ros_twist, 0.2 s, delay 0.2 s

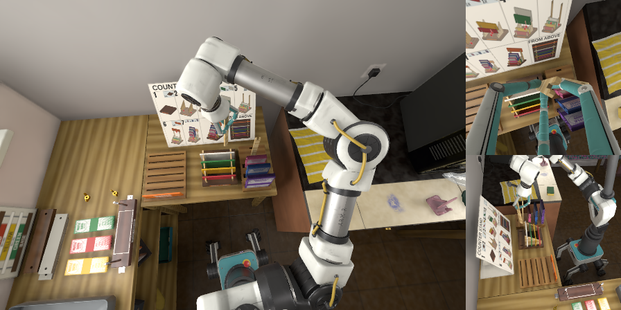R 645 -77 295, 20 -23 -95, -78 -63 -1, 3, tips 0 -10 200, 5 4 199, -5 5 199. Camera 287 -18 891, 36 -8 -93, -23 -97 0

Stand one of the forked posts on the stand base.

twist: {linear: {x: 0.008, y: 0.094, z: -0.008}, angular: {x: -0.04, y: -0.10, z: 0.63}}
gripper: {position: 0.000}
thumb: {thumb_x: 0.000, thumb_y: 0.000, thumb_z: 0.000}
index: {index_x: 0.000, index_y: 0.000, index_z: 0.000}
middle: {middle_x: 0.000, middle_y: 0.000, middle_z: 0.000}
